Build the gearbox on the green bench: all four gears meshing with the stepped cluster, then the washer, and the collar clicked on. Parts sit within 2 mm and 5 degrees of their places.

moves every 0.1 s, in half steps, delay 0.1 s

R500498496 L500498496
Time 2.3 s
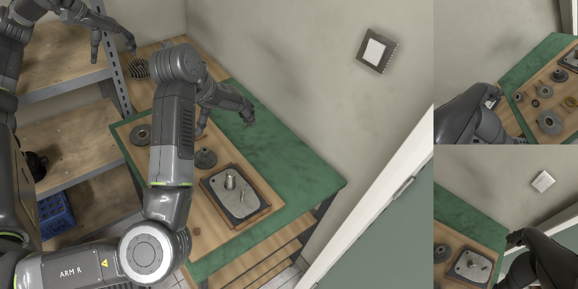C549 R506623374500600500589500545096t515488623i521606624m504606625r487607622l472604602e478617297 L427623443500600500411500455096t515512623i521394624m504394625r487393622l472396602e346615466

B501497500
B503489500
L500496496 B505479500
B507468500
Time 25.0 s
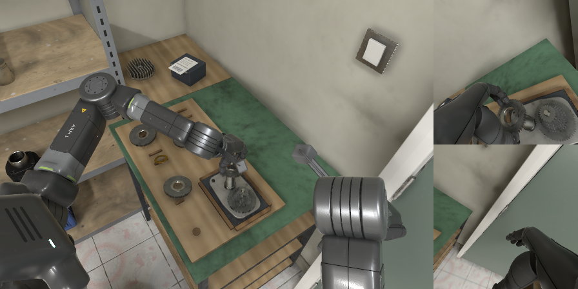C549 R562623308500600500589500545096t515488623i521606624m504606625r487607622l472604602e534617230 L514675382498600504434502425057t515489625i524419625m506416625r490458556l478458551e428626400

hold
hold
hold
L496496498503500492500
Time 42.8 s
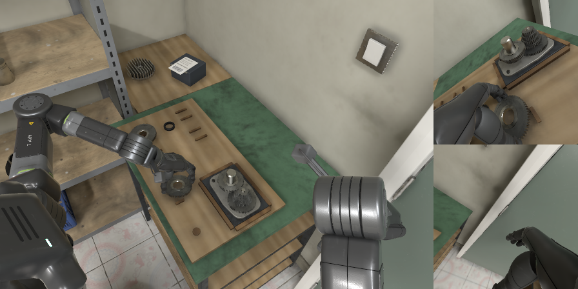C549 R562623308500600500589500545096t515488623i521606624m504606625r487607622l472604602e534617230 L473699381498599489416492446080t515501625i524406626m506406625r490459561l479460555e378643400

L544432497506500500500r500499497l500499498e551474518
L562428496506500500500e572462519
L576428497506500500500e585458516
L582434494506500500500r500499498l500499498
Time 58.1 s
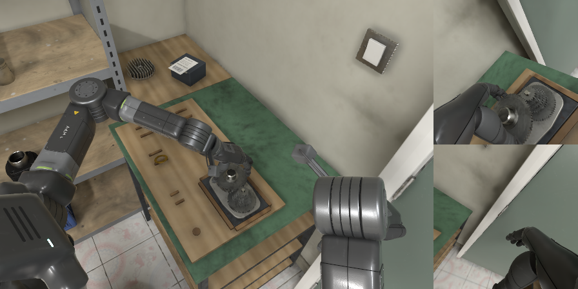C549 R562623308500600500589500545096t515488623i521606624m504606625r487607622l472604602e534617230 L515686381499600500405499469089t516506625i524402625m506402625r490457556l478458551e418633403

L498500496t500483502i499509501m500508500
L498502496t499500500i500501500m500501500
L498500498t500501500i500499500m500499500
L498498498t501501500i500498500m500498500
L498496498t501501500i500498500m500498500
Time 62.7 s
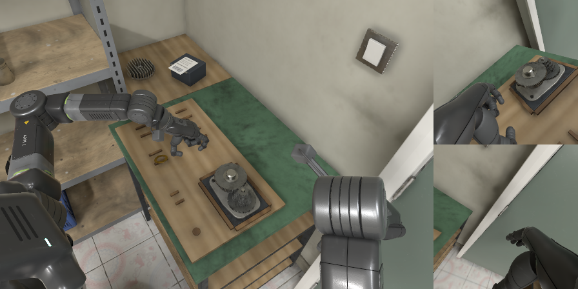C549 R561623308500600500589500545096t515488623i521606624m504606625r487607622l472604602e534617230 L481680398507599488406503467029t516483609i516422611m506457574r490460566l478460559e378641400

L413538542492498495500t500499499i500501500m500500501r500500499e417534456
L417540540492498495500t500504499i500497499r500500501e427534455
Re502502504 L422544538492498495500t500503499i500498498e439532456
L438540530492498495500
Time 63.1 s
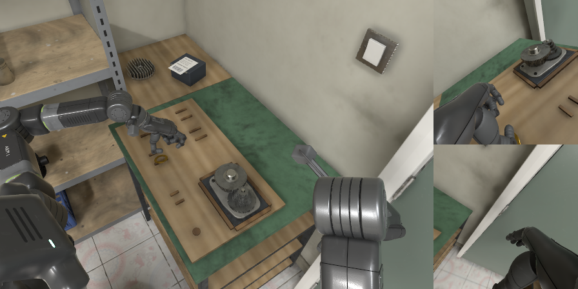C549 R562623308500600500589501545096t515488623i521606624m504606625r487607622l472604602e534617230 L463688407511598483406505466026t516482607i516425609m506457574r490460566l479461559e361648391

L453538521492500497500
L471532514494500496500
L484524507496498498500
L494514502498498498500
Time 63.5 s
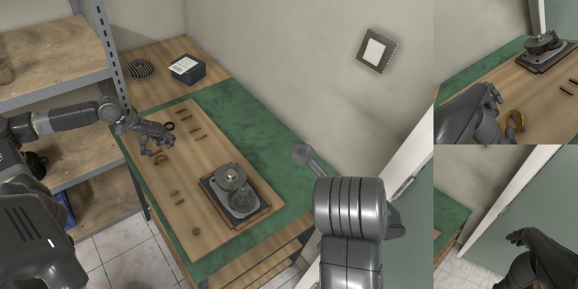C549 R561622308500600500589500545096t515488623i521606624m504606625r487607622l472604602e534617230 L455695411514596478406506465030t516484607i516422608m506457574r490460566l479461559e353651385

L498504498
hold
hold
L500504496
L502514494
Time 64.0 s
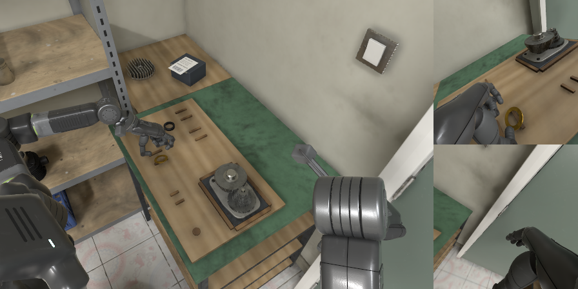C549 R562623308500600500589500545096t515488623i521606624m504606625r487607622l472604602e534617230 L454697411515596477407506464030t516484607i516422608m506457574r490460566l479461559e353651384

L503520492
L503522492
L503520492
L501516492
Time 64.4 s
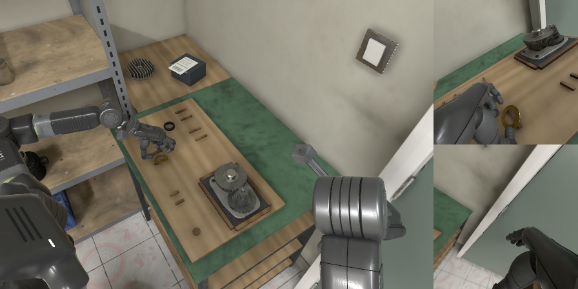C549 R562623308500600500589500545096t515488623i521606624m504606625r487607622l472604602e534617230 L455702410515596477407506464030t516484607i516422608m506457574r490460566l479461559e353651384

L502510494
L500506496498502500500
L500502498
L500498498500500500500
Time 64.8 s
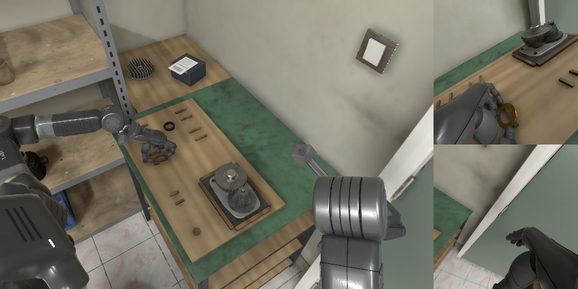C549 R562623308500600500589500545096t515488623i521606624m504606625r487607622l472604602e534617230 L455705409515596476407506465030t516484607i516422608m506457574r490460566l479461559e354650385

hold
hold
hold
Lt500495499i500505500
hold
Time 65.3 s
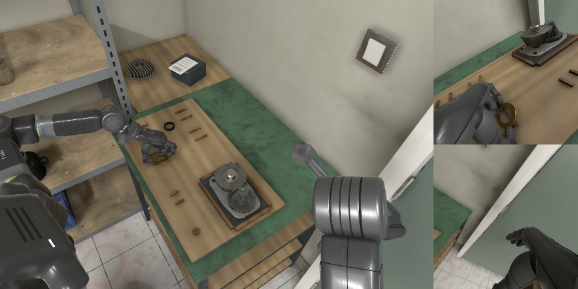C549 R562623308500600500589500545096t515488623i521606624m504606625r487607622l472604602e534617230 L455705409515596476407506465030t516484607i516422608m506457574r490460566l479461559e354650385

Li501505500
Lt500499500i500501500
Lt500497500i500503499m500500498r500500498l500500499
Lt500496499i500504498m500500497r500500497l500500497
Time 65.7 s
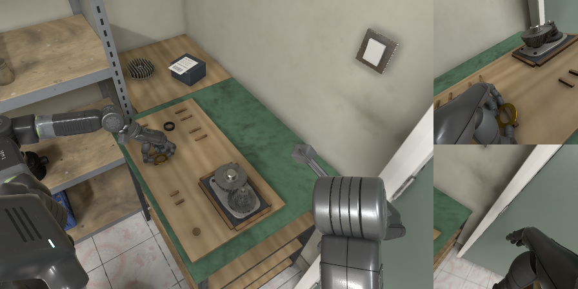C549 R561623308500600500589500545096t515488623i521606624m504606625r487607622l472604602e534617230 L455705410515596476407506465026t516482606i516425608m506457574r490460566l479461559e354650385

Lm500500497
Li501504499m500500497r500500497
Lm500500497r500500497l501499498
Lm500500497l501499498
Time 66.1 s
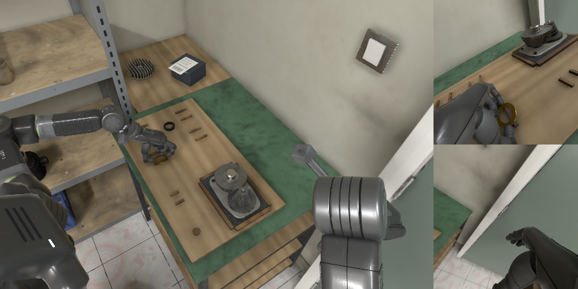C549 R561623308500600500589500545096t515488623i521606624m504606625r487607622l472604602e534617230 L455705410515596476407506465026t516481607i516425607m506456570r490460563l479460556e354650385

Lm500500497r500500497l500499498
Lt500495499i500506499m500500497l500500498
L500492498t501492498i501509498m500500497r500499498l500500498
L502486498t501491498m500500497r500499498l500499498
L506472494502500502500i502510497m500499498r500499498l500499498e500504502
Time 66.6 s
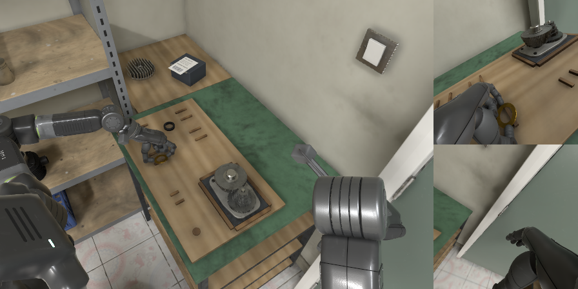C549 R561623308500600500589500545096t515488623i521606624m504606625r487607622l472604602e534617230 L455705410515596476407506465026t516481607i516425608m506456566r490460559l479459554e354650385

L513460489504500504500m500499498e507502508
L533454482506500504500r500499498e521494515
L554452472508500505500
L572452463508500505500
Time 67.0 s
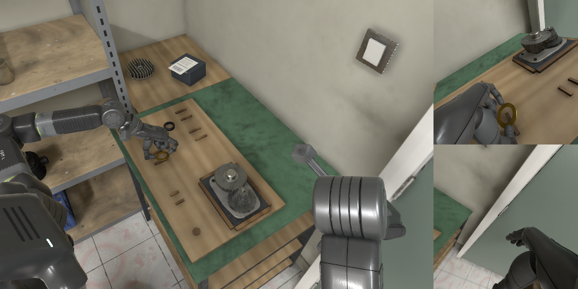C549 R561622308500600500589500545096t515488623i521606624m504606625r487607622l472604602e534617230 L459698408513597478407505465026t516481607i517425608m506455563r490459557l478459552e355650386

L581452456508500505500r499498499
L587454454508500505500
L587458454508500503500
L589462454508500503500
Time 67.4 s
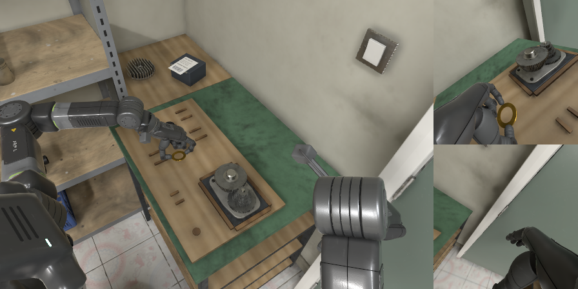C549 R562623308500600500589500545096t515488623i521606624m504606625r487607622l472604602e534617230 L473689401510598483406503465026t516481607i517425608m506455563r490457556l478458551e369645396

L589464454510500503500
L591468451510498505500e610456528
L591472451508498505500
L587478454508500503500
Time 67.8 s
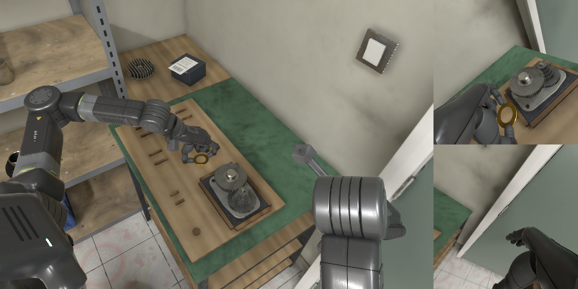C549 R562623308500600500589500545096t515488623i521606624m504606625r487607622l472604602e534617230 L494682391506599490406502465026t516481607i517425608m506455563r490457556l478458551e390638403

L579488456508500503500
L566496463508500503500
L550504472508500505500
L531510482508500503500
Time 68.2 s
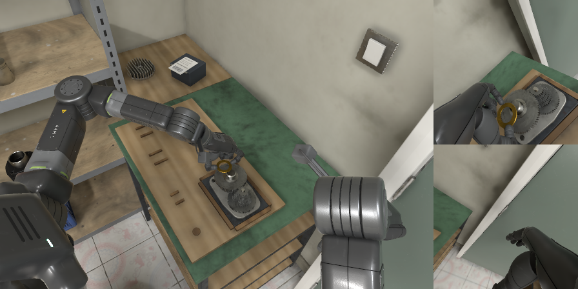C549 R562623308500600500589500545096t515488623i521606624m504606625r487607622l472604602e534617230 L510679383502600496406501465026t516481607i517425608m506455563r490457556l478458551e411631404

L513512489506500502500
L504508496
hold
hold
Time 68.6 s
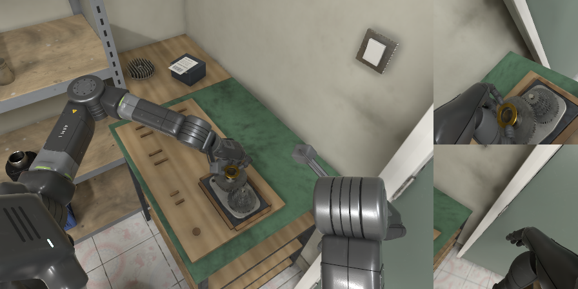C549 R562623308500600500589500545096t515488623i521606624m504606625r487607622l472604602e534617230 L515682381500600500406500465026t516481607i517425608m506455563r490457556l478458551e418630403

hold
L498498498
L496498498498500498500
L496498498
L498500498
L498504498
